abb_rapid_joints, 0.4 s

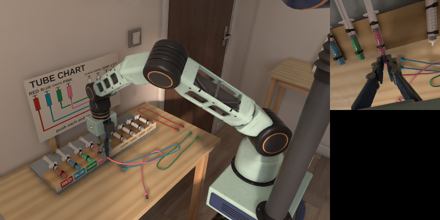R joints -48 52 -41 90 40 55 -7, 541 198 76, -1 0 -100, 0 -100 0, 10. Torso joints 365. Base. Camera -118 660 781, 53 -66 -53, -76 -64 4
MoveAbsJ [-48.4,51.9,-41.4,90.0,40.4,54.5,-7.0], vmax, fine, tool0;
g_MoveTo 10.4;
Set_torso [365.0];
Set_base [0.0,0.0,0.0];

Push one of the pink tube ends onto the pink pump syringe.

MoveAbsJ [-48.6,51.7,-41.5,90.2,40.3,54.7,-6.9], vmax, fine, tool0;
g_MoveTo 0.0;
Set_base [0.2,0.0,0.0];
